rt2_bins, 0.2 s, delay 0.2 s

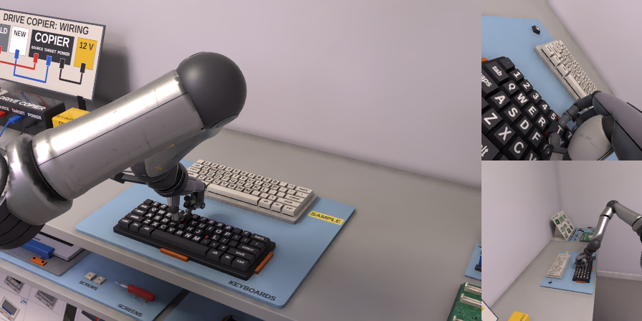R 456 -145 36, 0 0 -100, 100 -1 0, 6, tips 15 25 91, 15 50 92, 6 38 53, -9 36 47. Base. Camera -289 -711 671, 75 45 -48, 50 -87 -2

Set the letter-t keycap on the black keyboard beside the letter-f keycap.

0 128 128 128 128 128 128 255 128 128 128 128 128 128 128 128 128 128 128 128 128 128 128
